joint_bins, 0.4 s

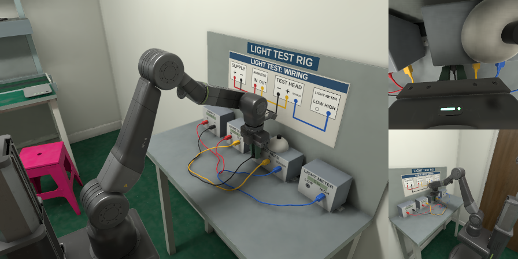R joints -6 40 72 0 60 2, 643 -5 917, 14 1 -99, 7 -100 -1, 14. Torso joints 376. Base. Camera 17 -673 1537, 41 77 -49, 87 -49 -4

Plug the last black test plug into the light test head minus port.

128 124 134 129 135 128 0 128 129 128 128
